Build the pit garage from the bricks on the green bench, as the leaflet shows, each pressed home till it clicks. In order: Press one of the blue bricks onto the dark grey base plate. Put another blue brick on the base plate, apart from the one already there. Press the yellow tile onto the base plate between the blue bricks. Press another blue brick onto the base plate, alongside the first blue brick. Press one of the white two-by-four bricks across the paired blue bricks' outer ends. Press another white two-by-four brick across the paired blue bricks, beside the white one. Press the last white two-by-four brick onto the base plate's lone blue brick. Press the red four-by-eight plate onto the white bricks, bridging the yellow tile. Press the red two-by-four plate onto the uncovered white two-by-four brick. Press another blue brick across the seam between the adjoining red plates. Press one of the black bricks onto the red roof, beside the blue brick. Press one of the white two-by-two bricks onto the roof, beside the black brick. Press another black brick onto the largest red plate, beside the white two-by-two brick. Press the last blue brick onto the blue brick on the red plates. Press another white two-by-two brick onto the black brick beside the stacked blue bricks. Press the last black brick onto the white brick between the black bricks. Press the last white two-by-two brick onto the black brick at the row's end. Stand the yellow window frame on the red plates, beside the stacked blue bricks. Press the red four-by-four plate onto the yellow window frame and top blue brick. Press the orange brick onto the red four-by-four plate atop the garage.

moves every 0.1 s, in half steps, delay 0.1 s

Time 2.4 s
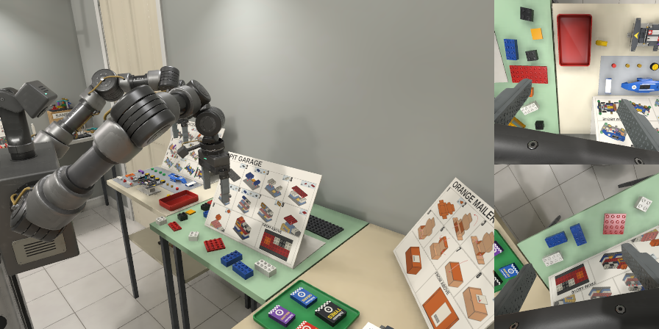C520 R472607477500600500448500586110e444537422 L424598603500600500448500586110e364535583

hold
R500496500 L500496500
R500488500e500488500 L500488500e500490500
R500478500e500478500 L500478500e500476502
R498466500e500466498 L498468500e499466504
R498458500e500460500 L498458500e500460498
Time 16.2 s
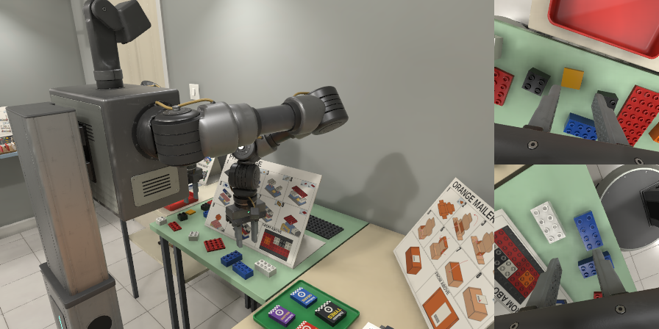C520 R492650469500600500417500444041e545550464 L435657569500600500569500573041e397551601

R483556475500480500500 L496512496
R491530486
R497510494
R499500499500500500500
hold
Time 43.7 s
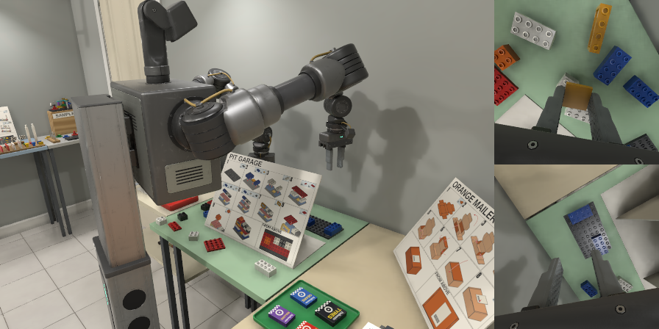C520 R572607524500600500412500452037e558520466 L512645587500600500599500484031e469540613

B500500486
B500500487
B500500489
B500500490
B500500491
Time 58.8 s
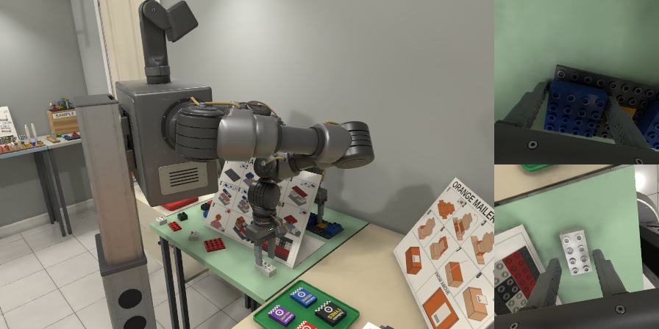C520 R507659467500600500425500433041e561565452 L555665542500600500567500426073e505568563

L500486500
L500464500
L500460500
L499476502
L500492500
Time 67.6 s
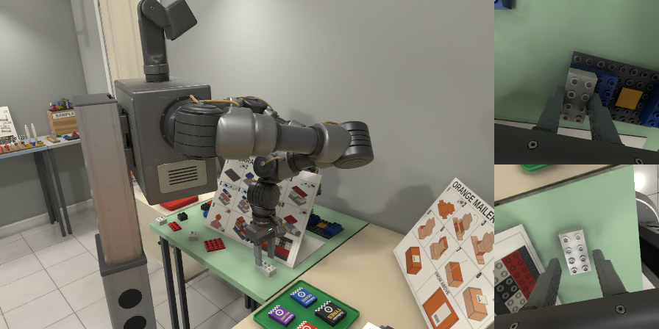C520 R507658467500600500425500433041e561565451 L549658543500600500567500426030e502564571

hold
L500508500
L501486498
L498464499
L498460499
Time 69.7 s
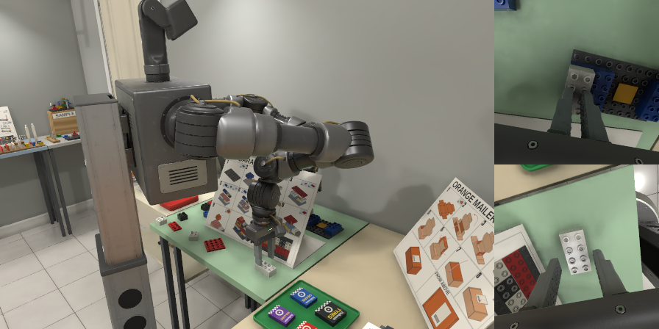C520 R506658467500600500425500433041e561565452 L549655543500600500567500426011e503562572

hold
L500518500
L500508500
L500502500
hold
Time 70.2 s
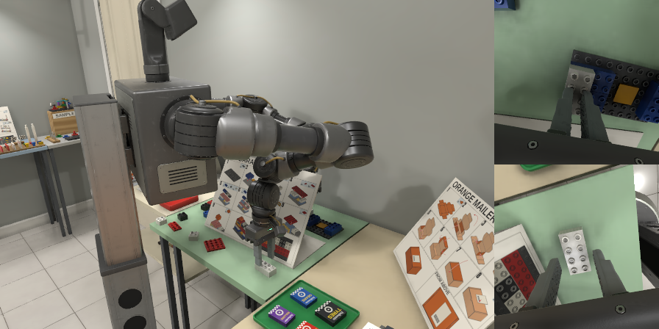C520 R507659467500600500425500433041e561565451 L549655543500600500567500426011e503562572

hold
hold
L482490514500492500500e492490525
L463480526500484500500e481482553
L442480545500476500500e466480577
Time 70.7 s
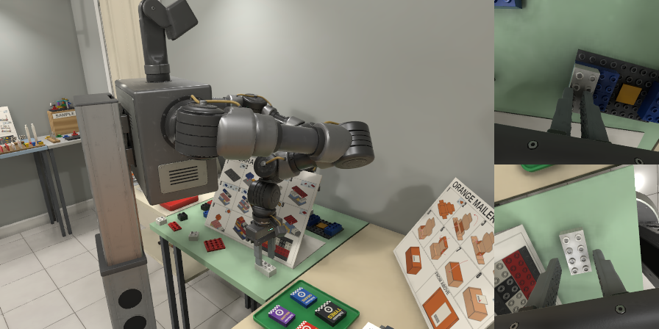C520 R507658467500600500425500433041e561565451 L546653545500600500571500430011e501560578

L425490557500472500540e454480589
L414500565500468500540e442490594
L411508563499466502540
L414514560499466502540
L422520558499468502535
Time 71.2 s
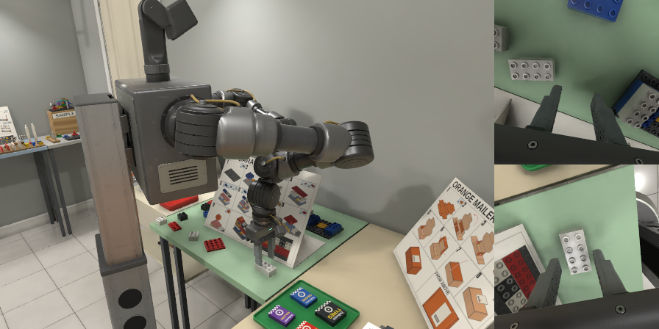C520 R507658467500600500425500433041e561565451 L524654561500600500588500453053e486560601

L440524544500476500500
L459526529500482500500
L478518514
hold
L500502500
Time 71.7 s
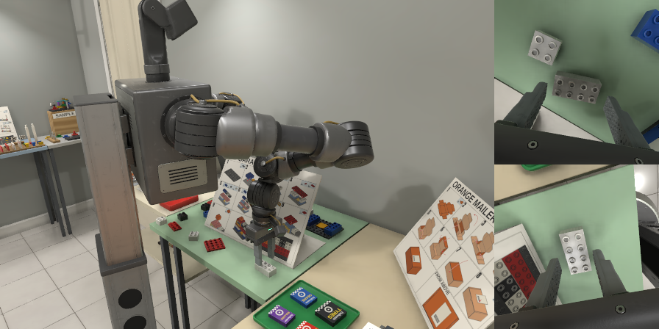C520 R507658467500600500425500433041e561565451 L514658568500600500594500466073e477564608

hold
L500504500
L500522500
L498542499
L500536500
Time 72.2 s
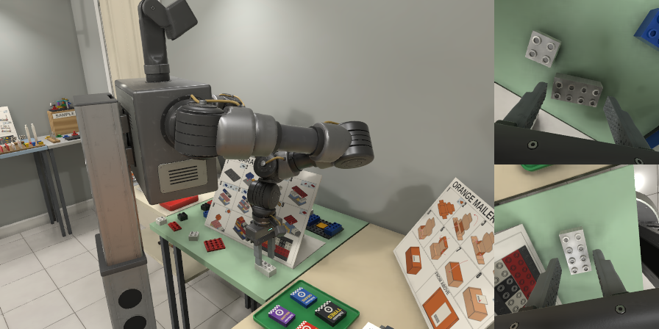C520 R507658467500600500425500433041e561565451 L514663568500600500594500466073e477567607

L500516500500500500460
L501504498500500500460
L501500498500500500460
L500500500500500500460
L500500500500500500490
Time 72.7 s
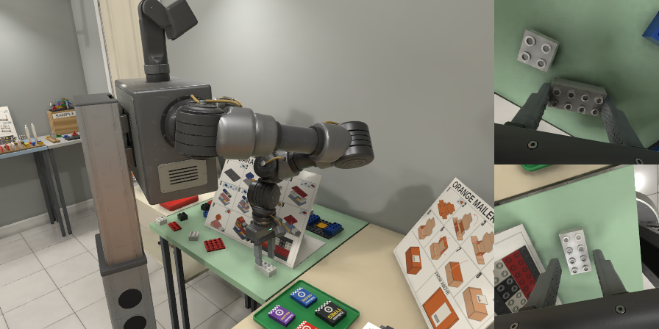C520 R507658467500600500425500433041e561565451 L514665568500600500594500466062e477568607

L500500500500500500490
L501494498500498500490
L508472493500490500500
L521450484500480500500
L547444463500462500500e545460467
L573452442502444501500e568456440
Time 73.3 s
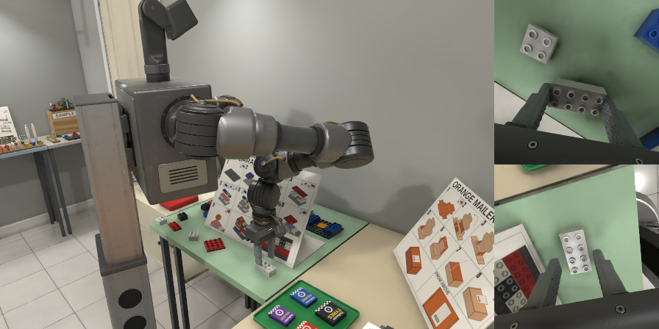C520 R507658467500600500425500433041e561565451 L518659566500600499597500476062e482563604

L591460429502432501500e579464416
L599468422500426500500e576474404
L602476419500424500500e572484391
L598488423500428500500e565488382
L585496432501438498500e550496391
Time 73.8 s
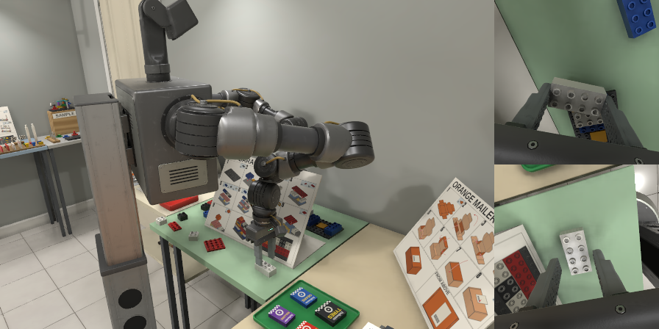C520 R507658467500600500425500433041e561565451 L543650546499600500592501540062e501557577

L566504448501452498500
L539512470501470498500
L517512488499484497500
L504508500
hold
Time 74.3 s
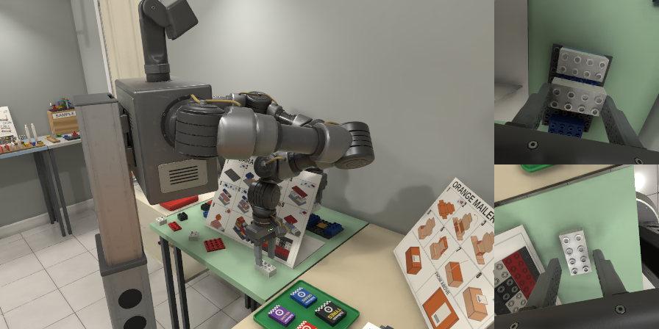C520 R507658467500600500425500433041e561565451 L555651537500600500574500567062e506559564

hold
hold
L499508497501500503500
L498518499
L497526501
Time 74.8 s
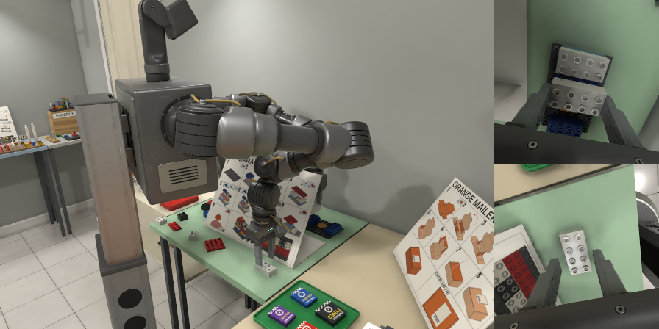C520 R507658467500600500425500433041e561565451 L555653536499600500574501567062e506561562

L499528502
L500524500
L500516500
L499510502
L499510502
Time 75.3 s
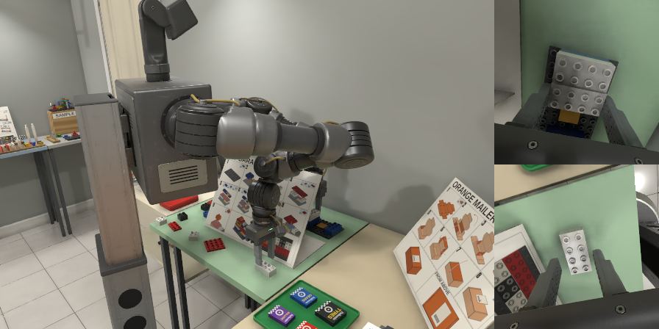C520 R507658467500600500425500433041e561565451 L555658537499600500574501567062e506564561

L499512502
hold
hold
L499512502500500500511
hold
hold
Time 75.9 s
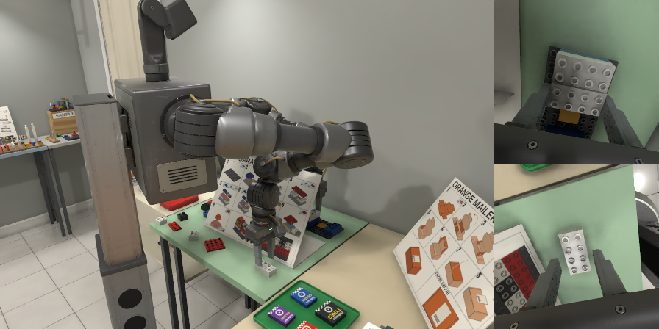C520 R507658467500600500425500433041e561565451 L555659537500600500575500567073e506565561

hold
L498484499
L498462499
L500460500
L500476500
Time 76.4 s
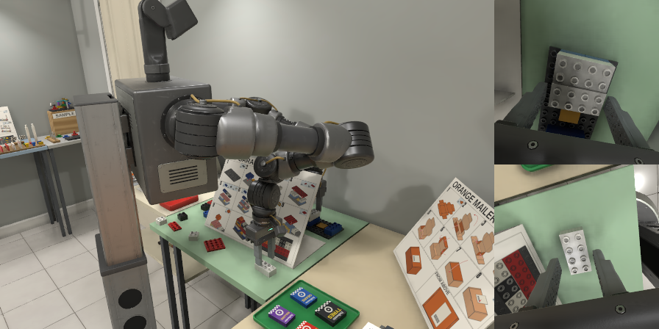C520 R507658467500600500425500433041e561565451 L555655537500600500574500567073e506561563

L500492500
hold
hold
hold
L500500500500500500464
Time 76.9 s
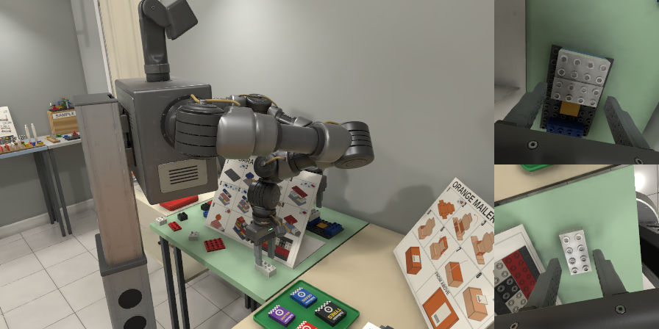C520 R507658467500600500425500433041e561565451 L555653537499600500574500567073e506561563

hold
hold
L498500499
hold
hold
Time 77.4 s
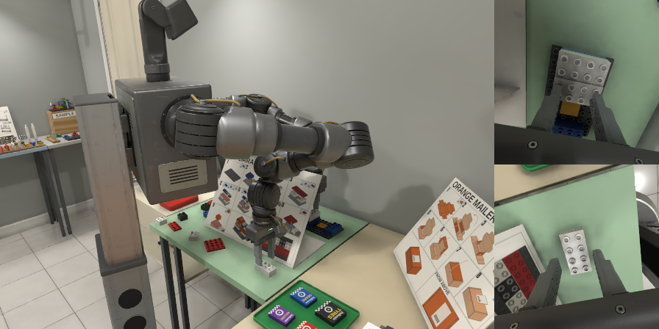C520 R507658467500600500425500433041e561565451 L555653537499600500574500567037e506561563

L500504500
L500510500
L500516500
L500524500
L500528500
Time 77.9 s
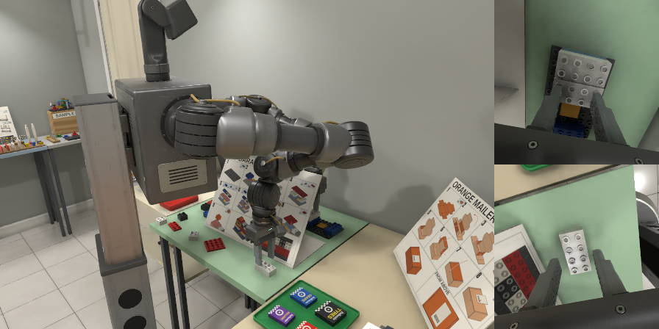C520 R506658467500600500425500433041e561565451 L555655537500600500574500567037e506562562

hold
L500518500
L500508500
L500502500
hold
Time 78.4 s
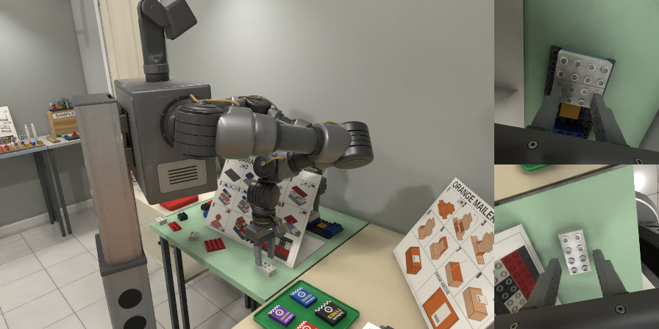C520 R507659467500600500425500433041e561565451 L555655537500600500574500567037e506562562

hold
hold
R500522500 L496474504
R503544499 L486450511500500500532e498454535
R501536498 L460450536e482436573
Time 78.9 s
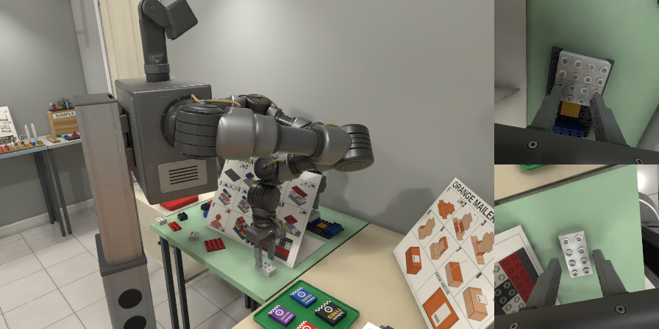C520 R507663467500600500425500434041e561569449 L554650538500600500574500567040e505558566

R498516499500500500460 L427466562e464448605
R497504501501500498460 L406480578e448474619
R498502504499500497460 L400492585e435490618
R499500502500500500500 L400500585e428492610
L400504585
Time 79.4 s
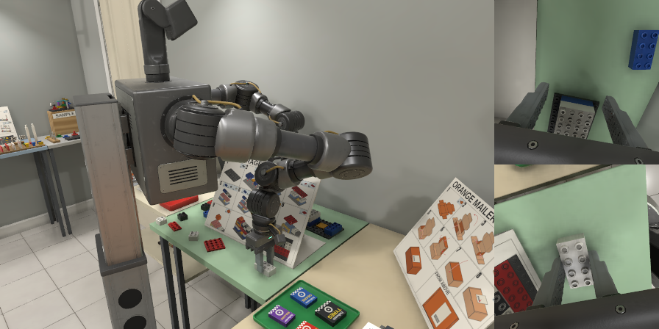C520 R507665468500600500425500433030e560571449 L531645557501600500574499567069e491550595

L399508582
R501496498 L399510582
R509474500500498500500 L398512584
R520448501500496500500 L400512585e401498574
R543428499498490499500 L401514583e396500567
